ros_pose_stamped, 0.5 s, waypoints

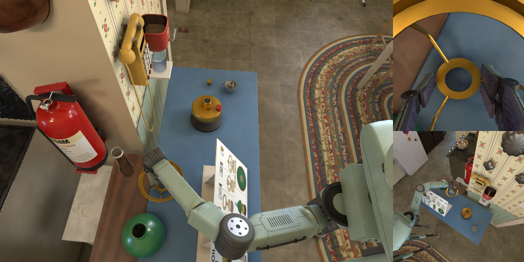R 816 -117 34, 0 0 -100, -87 -50 0, 61. Base. Camera 646 250 1153, 4 -49 -87, -100 -8 0
pose: {position: {x: 0.8157, y: -0.1174, z: 0.0343}, orientation: {x: 0.866, y: -0.500, z: 0.000, w: 0.000}}
gripper: {position: 0.0611}
base: {forward: 0.0000, left: 0.0000, turn_left: 0.000}

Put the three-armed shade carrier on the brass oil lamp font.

pose: {position: {x: 0.7570, y: -0.0765, z: 0.2137}, orientation: {x: 0.939, y: -0.342, z: 0.019, w: 0.018}}
gripper: {position: 0.0497}
base: {forward: -0.0001, left: 0.0000, turn_left: 0.000}
